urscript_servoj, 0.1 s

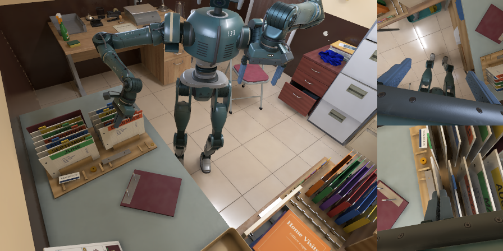R joints 54 79 -67 116 48 -84 -84, 426 -453 175, 29 -42 -86, -82 -57 0, 3. L joints 132 15 -112 68 -49 98 -133, 492 86 489, 0 0 -100, 0 -100 0, 110. Torso joints 468. Base. Camera 1090 -203 889, -68 8 -73, 4 100 8
servoj([0.9407, 1.3729, -1.1752, 2.0316, 0.8305, -1.4690, -1.4600]) # right
rq_move(247) # right
servoj([2.3123, 0.2642, -1.9631, 1.1787, -0.8573, 1.7104, -2.3200]) # left
rq_move(0) # left
set_torso([0.468])
set_base([0.000, 0.000, 0.0000])

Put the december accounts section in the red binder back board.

servoj([0.9992, 1.3928, -1.1219, 2.0610, 0.8999, -1.5486, -1.5056]) # right
rq_move(254) # right
servoj([2.3126, 0.2649, -1.9631, 1.1798, -0.8574, 1.7099, -2.3198]) # left
set_base([0.000, 0.000, 0.0001])
